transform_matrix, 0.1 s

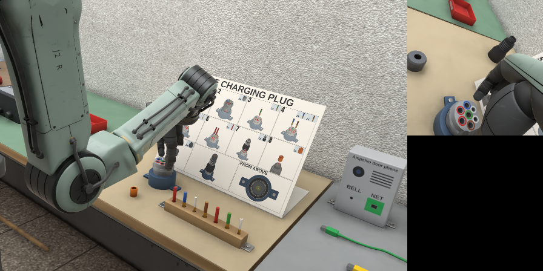R 524 25 77, 0 1 -100, 71 70 1, 37, tips 20 17 148, 20 95 150, 8 52 89, -14 48 79. Camera -284 -412 504, 86 36 -36, 42 -90 12
matrix: -0.704 0.710 0.001 0.524 0.710 0.704 0.009 0.025 0.006 0.007 -1.000 0.077; gripper: 0.037; thumb: 0.020 0.017 0.148; index: 0.020 0.095 0.150; middle: 0.008 0.052 0.089; ring: -0.014 0.048 0.079

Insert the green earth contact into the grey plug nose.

matrix: -0.665 0.746 0.001 0.513 0.746 0.665 0.009 0.004 0.006 0.007 -1.000 0.096; index: 0.020 0.094 0.150; middle: 0.008 0.052 0.090; ring: -0.014 0.048 0.080
